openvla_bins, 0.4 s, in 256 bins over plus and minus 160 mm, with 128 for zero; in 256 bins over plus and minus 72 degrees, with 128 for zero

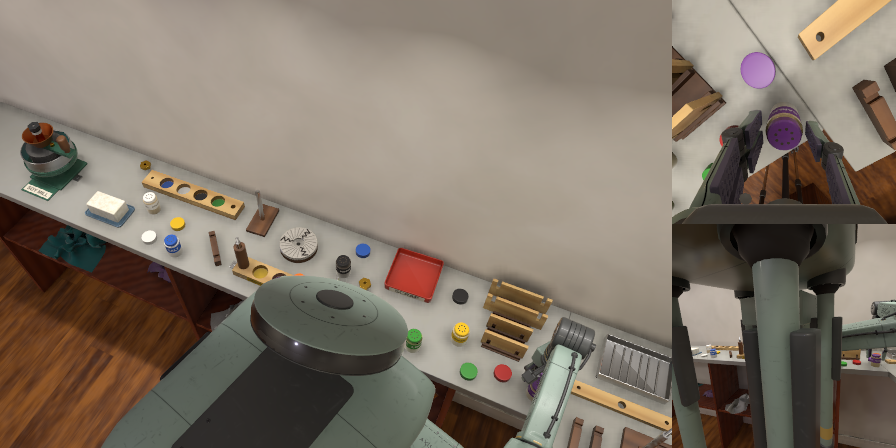R 485 382 1393, 1 60 80, 45 71 -54, 51. Base. Camera 1405, -1 -60 -80

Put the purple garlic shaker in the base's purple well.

128 128 128 128 128 128 77 128 128 128
